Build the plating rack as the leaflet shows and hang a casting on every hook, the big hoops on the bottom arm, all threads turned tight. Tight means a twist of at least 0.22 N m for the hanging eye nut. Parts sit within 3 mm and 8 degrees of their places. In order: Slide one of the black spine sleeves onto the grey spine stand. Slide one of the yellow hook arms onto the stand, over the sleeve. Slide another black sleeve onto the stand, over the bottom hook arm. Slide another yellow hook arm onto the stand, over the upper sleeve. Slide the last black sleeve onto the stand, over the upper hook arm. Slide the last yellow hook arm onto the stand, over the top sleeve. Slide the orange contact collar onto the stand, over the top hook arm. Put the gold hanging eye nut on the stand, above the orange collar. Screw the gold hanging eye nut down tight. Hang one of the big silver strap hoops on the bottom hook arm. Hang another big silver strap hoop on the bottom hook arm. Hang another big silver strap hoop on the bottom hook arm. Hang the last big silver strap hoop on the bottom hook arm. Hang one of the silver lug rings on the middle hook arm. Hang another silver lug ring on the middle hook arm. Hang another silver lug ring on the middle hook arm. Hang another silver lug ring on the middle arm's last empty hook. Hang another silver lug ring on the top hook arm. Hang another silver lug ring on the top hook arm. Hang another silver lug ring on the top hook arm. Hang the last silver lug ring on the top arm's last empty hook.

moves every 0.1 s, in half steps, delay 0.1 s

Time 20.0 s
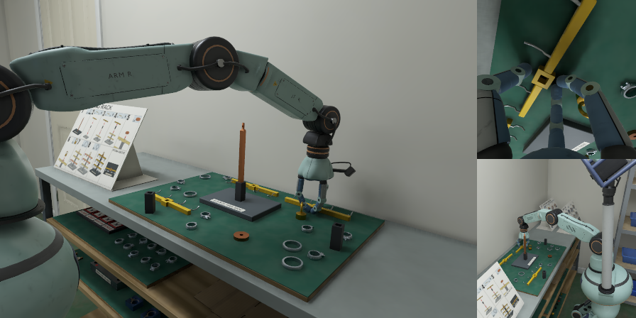C513 R557584461500600501434501424027t500452646i507504647m493504647e485492420

hold
Rt500506500i505503500m495503500
R500502500t500512500m495503500
Rt500512500
Rt500512500
Rt500504499i494496497m507496497
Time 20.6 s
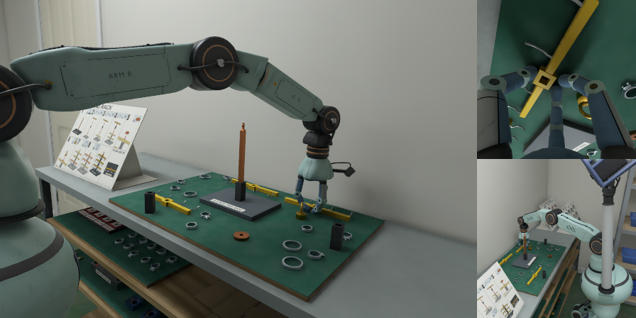C513 R557584461501600501434501425026t500461647i511506646m489506646e485492420

Rt500512495i481489488m519489488
Rt500521491i472484478m528484478
Rt500523491i474485478m526485478
R500496500t500524491i473485478m527485478
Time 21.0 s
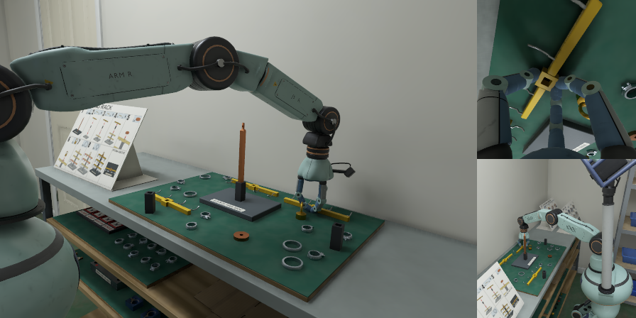C513 R557584461500600501434501425014t500466645i505502643m495502643e485492420

R500484500
R500470500500498500500
R500450500500488500500
R497434499500472500500
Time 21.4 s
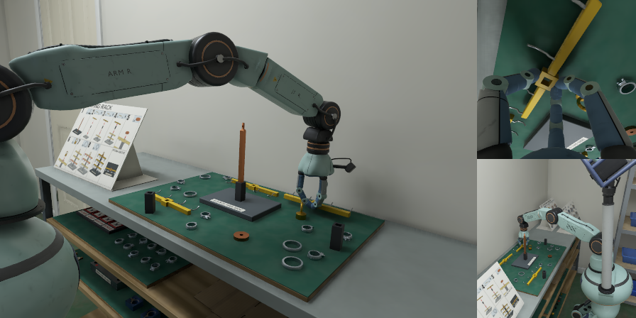C513 R556578461500600501437501422014t500466645i505502644m495502644e484489420

R494426501500446500500
R489426501500424500500
R484426503500414500500
R478420506500408500500
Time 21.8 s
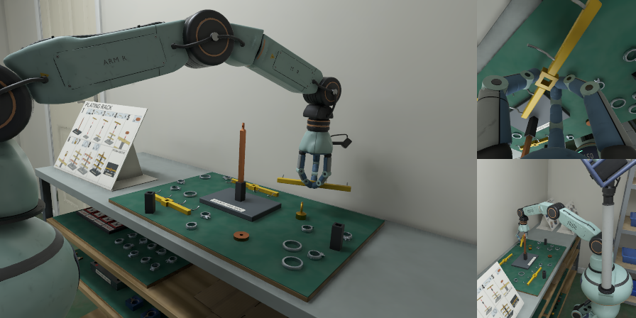C513 R555564461500600501476501403014t500466645i505502644m495502644e482481419

R475418508500408500500
R471416509500408500500
R464418513500408500500
R459418515500406500500
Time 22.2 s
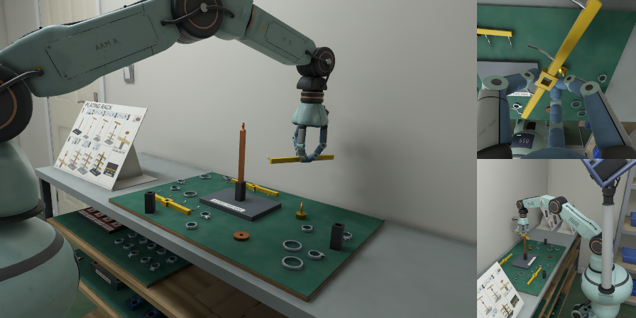C513 R549546463501600501545500411014t500466645i505502644m495502644e476469418

R454420515498406501500
R450426517498408501500
R445432520500406500500
R442442519500408500500
